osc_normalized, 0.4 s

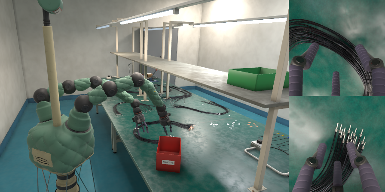R 561 -589 55, 29 -18 -94, 42 -86 30, 41. L 437 -424 68, -5 -34 -94, -79 59 -17, 70. Camera -936 -1028 807, 88 39 -28, 41 -91 2

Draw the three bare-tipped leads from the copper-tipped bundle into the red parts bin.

[0.082, -0.036, -0.122, 0.000, 0.000, 0.000, 0.20, 0.000, 0.000, 0.000, 0.000, 0.000, 0.000, -0.37]
